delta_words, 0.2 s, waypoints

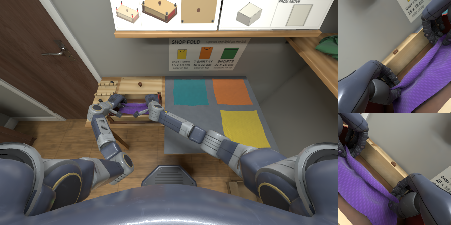R -129 691 460, -9 95 29, -29 -31 91, 5, tips 15 38 124, 21 58 125, 4 57 125, -12 57 122, -28 58 109. L -303 689 459, 9 95 29, -27 31 -91, 5, tips 15 -37 124, 21 -57 125, 4 -58 125, -13 -58 122, -28 -58 109. Base. Head 0 60. Camera 724, 0 87 50, 100 0 0

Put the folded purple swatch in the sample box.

R left 1 open 13t500491501i500506500m500506500r500507500l500507500 L down 1 open 11t499508500i500494499m500495500r500495500l500493500 B500500500
